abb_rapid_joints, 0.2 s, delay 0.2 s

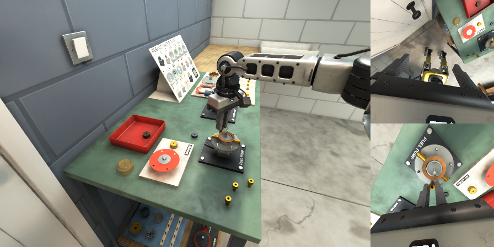R joints 98 55 -104 81 -84 83 -166, 502 -355 105, 0 0 -100, -19 98 0, 15. L joints 156 22 -124 77 -33 104 -136, 380 136 458, 0 0 -100, 0 -100 0, 110. Torso joints 432. Base. Head -25 36. Camera 119 -37 461, 73 -34 -59, -42 -91 0
T_ROB_R: MoveAbsJ [97.7,55.4,-104.1,81.1,-84.4,83.2,-166.0], vmax, fine, tool0;
T_ROB_R: g_MoveTo 14.9;
T_ROB_L: MoveAbsJ [156.5,21.8,-124.2,77.4,-32.5,103.9,-136.4], vmax, fine, tool0;
T_ROB_L: g_MoveTo 110.0;
Set_torso [432.0];
Set_base [0.0,0.0,0.0];
Set_head [-25.0,36.0];

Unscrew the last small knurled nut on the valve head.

T_ROB_R: MoveAbsJ [97.5,55.5,-103.7,81.1,-84.5,83.4,-141.0], vmax, fine, tool0;
T_ROB_R: g_MoveTo 29.9;
Set_base [-0.1,0.0,0.0];
